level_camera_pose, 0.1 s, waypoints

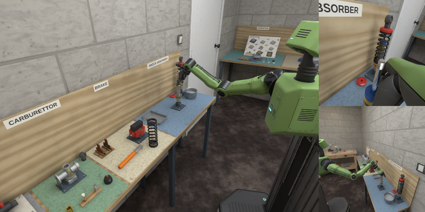R 133 539 1372, -39 92 9, 23 0 97, 69, tips 16 -11 124, 15 104 124, 6 43 74, -10 40 66. Base. Camera 768, -2 48 88, 100 3 0
R533635593461592509523500597069t500500500i500500500m500500500r500500500 B500500500

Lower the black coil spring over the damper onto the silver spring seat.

R533635593461592509522500598072t500498500i500502499 B500500499
